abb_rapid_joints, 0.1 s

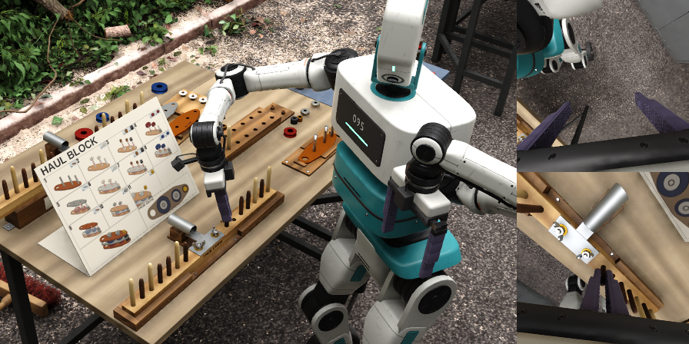R joints 65 41 -71 104 -95 98 82, 396 -166 79, -20 8 -98, -37 -93 0, 10. L joints 30 110 12 140 -44 102 -129, 203 312 322, 0 0 -100, 0 100 0, 128. Torso joints 376. Base. Camera 942 1140 1319, -34 -71 -61, -91 40 5
T_ROB_R: MoveAbsJ [65.3,41.4,-71.0,104.0,-95.0,98.2,82.0], vmax, fine, tool0;
T_ROB_R: g_MoveTo 10.2;
T_ROB_L: MoveAbsJ [30.2,110.0,12.4,139.8,-44.4,101.8,-128.6], vmax, fine, tool0;
T_ROB_L: g_MoveTo 128.0;
Set_torso [376.5];
Set_base [0.0,0.0,0.0];

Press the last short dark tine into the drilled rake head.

T_ROB_R: MoveAbsJ [63.9,41.1,-71.9,102.9,-96.5,96.6,81.1], vmax, fine, tool0;
T_ROB_R: g_MoveTo 0.0;
T_ROB_L: MoveAbsJ [28.9,110.7,13.0,139.5,-44.6,101.1,-129.0], vmax, fine, tool0;
Set_base [-0.1,0.0,0.0];
